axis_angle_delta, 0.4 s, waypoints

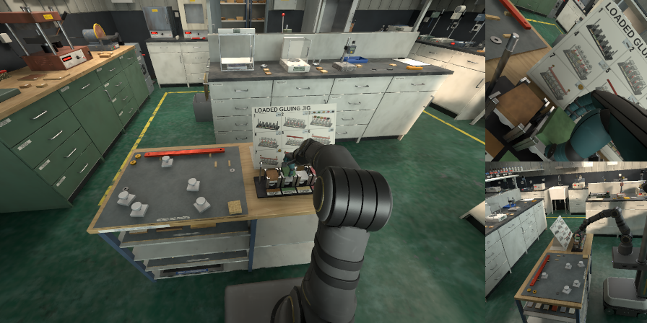R 549 -101 93, 0 0 -100, 100 0 0, 45, tips 13 10 104, 17 68 105, 3 68 105. Base. Camera 23 150 632, 74 -8 -67, -10 -99 0

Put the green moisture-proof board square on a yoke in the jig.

position: 0.0 -0.1 -0.5; gripper: 3.1; thumb: 0.1 1.5 -0.2; index: 0.0 -0.9 -0.1; middle: 0.1 -0.6 -0.1
base: 0.0 0.0 0.0
